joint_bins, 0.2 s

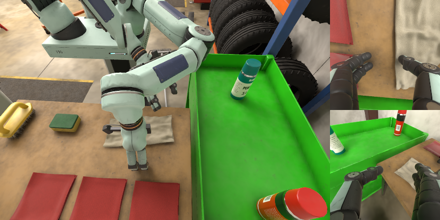R joints -56 66 4 107 34 -41 73, 431 412 877, 49 67 -56, 81 -59 1, 84, tips 0 -16 176, 15 91 178, -15 90 178. L joints 49 84 89 87 122 -124 -93, 663 323 824, 3 0 -100, -99 -14 -3, 70, tips 0 47 177, 15 -45 178, -15 -45 178. Torso joints 491. Camera 872 433 1345, -60 -6 -80, -8 100 -2

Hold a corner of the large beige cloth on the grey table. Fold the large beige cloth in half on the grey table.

128 129 128 127 128 129 128 141 128 128 128 128 128 128 128 128 128 128 127 128 128 129 128 129 120 128 128 128 128 128 128 128 128 128 128
